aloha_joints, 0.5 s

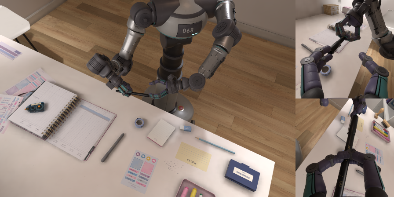R joints 12 24 -135 115 77 113 -170, 300 -302 136, 56 61 -55, 82 -32 48, 0, tips 0 -6 83, 8 -5 80, -8 8 86. L joints 99 -19 45 54 48 -47 -27, 319 -228 159, -27 -93 -26, -96 28 0, 43, tips 0 29 96, 8 -27 97, -8 -25 97. Torso joints 250. Camera 809 -414 825, -55 19 -81, 29 96 3
[1.734, -0.328, 0.789, 0.936, 0.830, -0.815, -0.474, 0.52, 0.000, 0.029, 0.096, 0.008, -0.027, 0.097, -0.008, -0.025, 0.097, 0.209, 0.419, -2.358, 2.001, 1.347, 1.976, -2.961, 0.00, 0.000, -0.006, 0.083, 0.008, -0.005, 0.080, -0.008, 0.008, 0.086, 0.250]

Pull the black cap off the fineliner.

[1.855, -0.277, 0.818, 1.034, 0.827, -0.867, -0.440, 0.54, 0.000, 0.029, 0.096, 0.008, -0.028, 0.097, -0.008, -0.027, 0.097, 0.253, 0.634, -2.452, 1.849, 1.660, 2.016, -2.903, 0.00, 0.000, 0.005, 0.075, 0.008, -0.008, 0.078, -0.008, -0.008, 0.073, 0.251]
